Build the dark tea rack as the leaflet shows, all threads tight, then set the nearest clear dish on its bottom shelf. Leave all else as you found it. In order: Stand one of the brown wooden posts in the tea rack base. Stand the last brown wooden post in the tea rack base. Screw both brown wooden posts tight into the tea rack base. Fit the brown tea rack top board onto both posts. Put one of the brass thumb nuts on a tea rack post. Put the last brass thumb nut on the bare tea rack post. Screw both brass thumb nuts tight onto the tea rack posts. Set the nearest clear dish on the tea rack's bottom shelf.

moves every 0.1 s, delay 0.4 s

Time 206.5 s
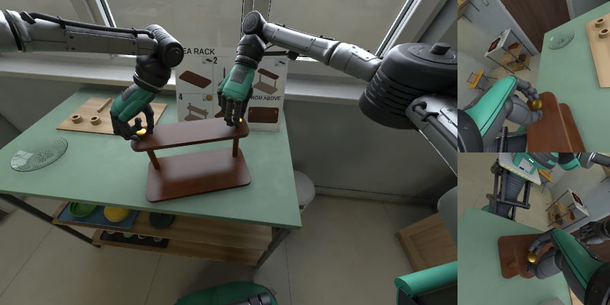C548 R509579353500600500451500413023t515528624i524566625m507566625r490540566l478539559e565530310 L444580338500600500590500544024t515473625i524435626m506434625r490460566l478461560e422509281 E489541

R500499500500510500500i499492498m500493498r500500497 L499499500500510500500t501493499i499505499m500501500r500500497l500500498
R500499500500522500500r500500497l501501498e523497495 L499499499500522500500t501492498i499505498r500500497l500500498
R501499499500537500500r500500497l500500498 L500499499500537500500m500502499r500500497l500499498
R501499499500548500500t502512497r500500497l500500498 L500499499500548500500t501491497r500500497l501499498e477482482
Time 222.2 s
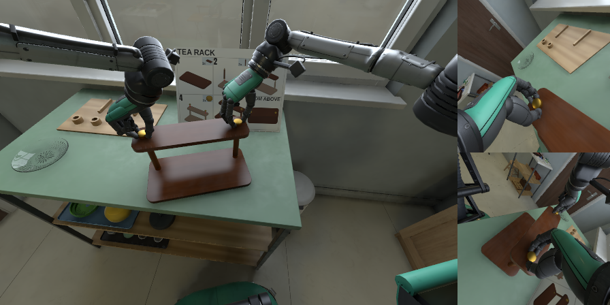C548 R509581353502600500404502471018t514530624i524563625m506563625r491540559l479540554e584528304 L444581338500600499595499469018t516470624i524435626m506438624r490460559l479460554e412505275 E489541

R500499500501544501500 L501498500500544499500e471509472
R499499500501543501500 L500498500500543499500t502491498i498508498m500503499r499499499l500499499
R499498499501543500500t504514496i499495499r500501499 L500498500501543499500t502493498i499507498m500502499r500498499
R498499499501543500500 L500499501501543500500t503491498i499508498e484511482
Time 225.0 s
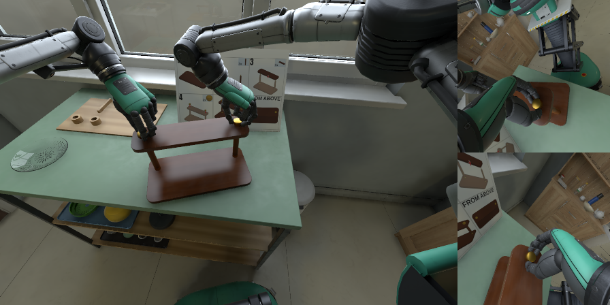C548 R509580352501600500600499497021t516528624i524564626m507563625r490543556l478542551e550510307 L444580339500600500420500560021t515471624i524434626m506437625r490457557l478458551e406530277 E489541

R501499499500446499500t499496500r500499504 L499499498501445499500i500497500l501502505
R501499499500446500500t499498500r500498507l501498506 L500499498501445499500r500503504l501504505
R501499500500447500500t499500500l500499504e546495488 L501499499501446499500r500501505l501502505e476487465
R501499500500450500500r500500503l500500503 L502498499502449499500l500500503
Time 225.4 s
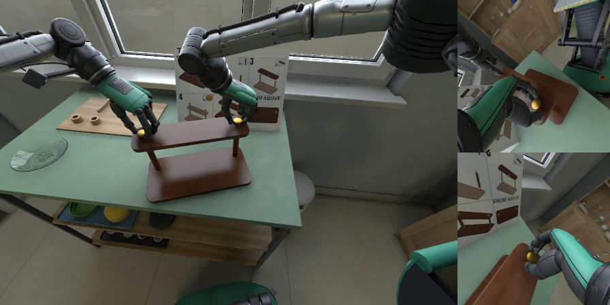C548 R509580353501600500591499542025t517526624i524567626m507566625r490543556l478542551e556506306 L444580338498600500402498518026t515474624i524432626m506434625r490457556l478458551e396529270 E489541

R502500500500453500500r500500502l500500502 L501498499502453499500r500500504l500500503
R501501500499455500500r500500502e539508486 L501500499501455499500i499500500e496483488
R501500501499456500500 L501500499501456499500r500500502
R501499502500457500500r500500502l500500501 L501499499501456499500r500500502e503496502
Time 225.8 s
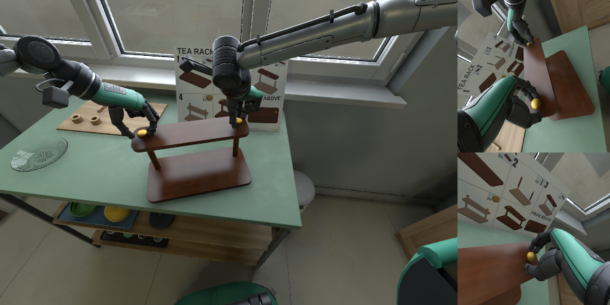C548 R509580353501600500537499593032t516523624i524570626m507570625r490541563l478540557e573503302 L443580338498600499417497445032t515476624i524429626m506430625r490460562l479461557e384526255 E489541

R502500501500458501500e525512489 L501499500501457500500
R502500501500459501500 L501500500501458500500
R501498502499460501500l501499501 L501499500501459500500
R500500501499460500500e510529503 L501501499500458500500
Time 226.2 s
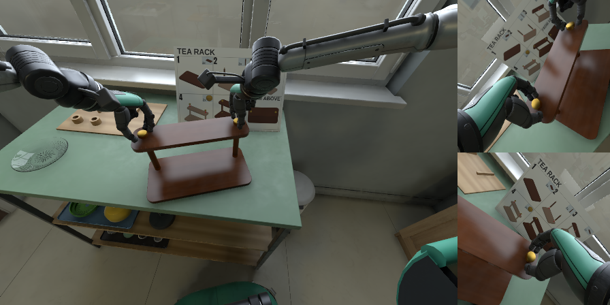C548 R509580352502600500474501597032t515523624i524570626m507570625r490541565l478540558e588505296 L444580337499600499465499406032t515477624i523429626m506430625r490460565l478461559e382519250 E489541

R499500502499459500500e506543507 L501500500500458501500
R501502502499457501500e500545510 L501500500499457501500
R501502501498452501500 L500501500499452500500
R500499501499448500500 L500499500500448500500e538492533
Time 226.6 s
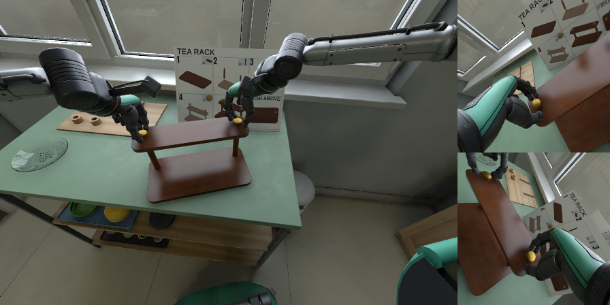C548 R509579352501600500425501566032t515523624i524570626m507570625r490541566l479539559e596510293 L444580337500600500523500403032t515477624i523429626m506430625r490460566l478461559e385518255 E489541

R498501499499446500500 L500502498499446500500
R498500500499445500500 L500501499499445501500e544491529
R499500500499445500500 L501502499499445500500e547484524
R499500500499447500500 L501499500499447500500e545483519
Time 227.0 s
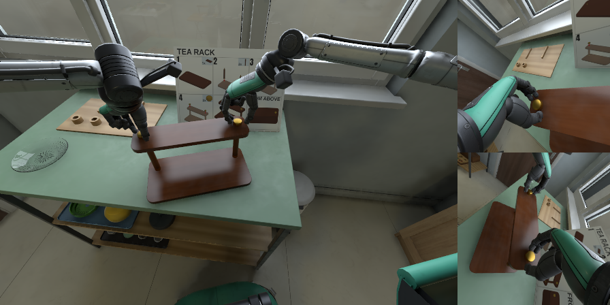C548 R509580353501600500400501509032t515523624i524570626m507570625r490541566l479539560e596525297 L444580338500600500577500436032t515477624i523429626m506430625r490460566l478461559e395516267 E489541

R499500499499457499500 L501498499499457500500e534491513
R498499498500469499500 L500499499499469500500e523496508
R499499499500483499500 L500499499500484500500
L500499499500494500500
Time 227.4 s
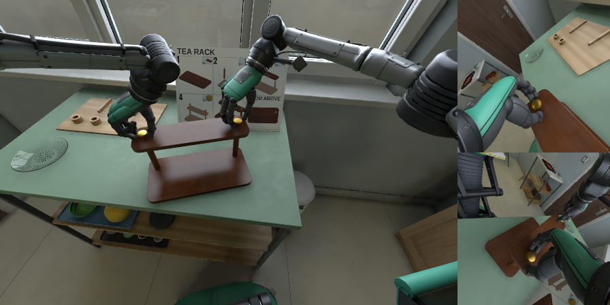C548 R509579353500600501422500437032t515523624i524570626m507570625r490541566l479539560e580530306 L444580337499600500600501507032t515477624i523429626m506430625r490460566l478461559e412512277 E489541

hold
hold
Rt500503500i500496500m500497500 Lt500497500i500505500m500504500
R501500500t500505500i500494500m500495500 L500500499t500495500i500506500m500505500
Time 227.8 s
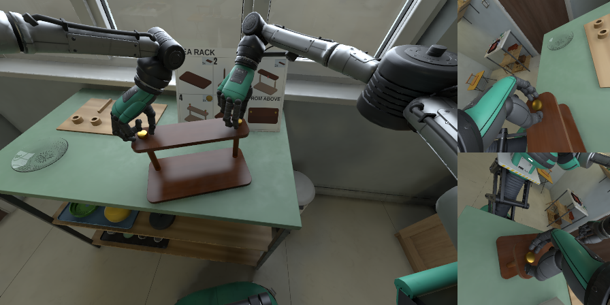C548 R509580353500600500451500413032t515523624i524570626m507570625r490541566l479539560e565530310 L444580337499600500590501543032t515477624i523429626m506430625r490460566l478461559e422509281 E489541

Ri500494500 L500500499500500499500i500507500m500505500
R501500500t500504500i500495500m500495500 L500500499t500496500m500504500
Rt500501500i500498500m500499500 Lt500497499i500502499m500501499r500500499
Rt500506499i499497499m500497499r500500498l500500499 Lt500493498i500503498m500502498r500500497l501499498
Rt501511497i499494498m499495498r500500497l500500497
